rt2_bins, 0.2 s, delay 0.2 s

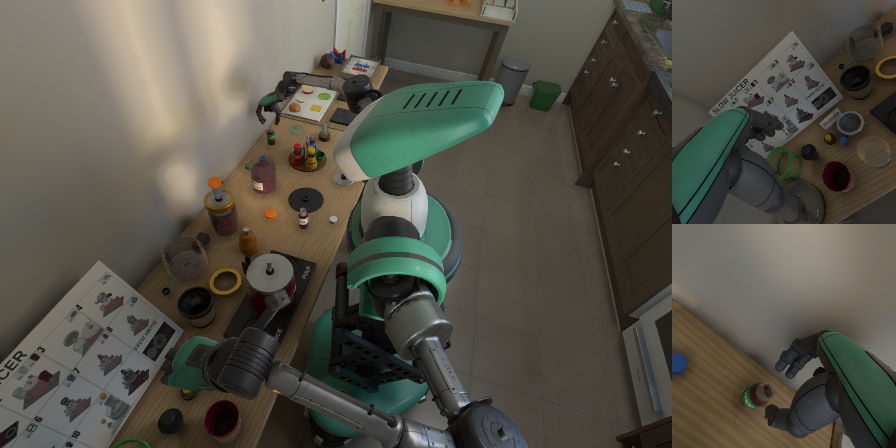R 463 -719 111, 0 0 -100, 98 -18 0, 40, tips 14 19 124, 24 74 125, 6 74 125, -10 40 66, -21 39 59. L 345 391 355, 0 0 -100, -94 34 0, 96, tips 15 12 123, 21 -106 124, 4 -106 125, -13 -107 122, -28 -104 102. Base. Camera 165 606 996, 0 -66 -75, -100 -5 6

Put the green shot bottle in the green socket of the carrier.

0 128 128 120 128 128 128 178 128 131 128 128 126 128 128 126 128 128 128 128 128 128 128 128 128 128 128 128 128 0 128 128 128 128 128 128 128 128 128 128 128 128 128 128 128 128 128 128
